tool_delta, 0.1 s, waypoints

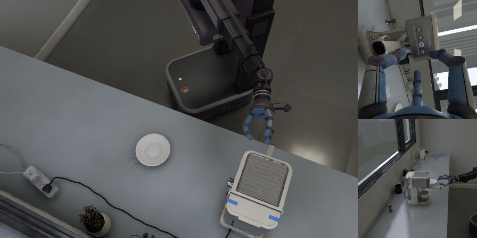R 223 1035 434, -13 -3 -99, -65 -75 11, 55, tips 0 -35 147, 31 18 147, -31 18 147. Camera 1262, -6 89 44, 100 7 0

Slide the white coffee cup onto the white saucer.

R441482516524491500501t500501500i500500500m500500500
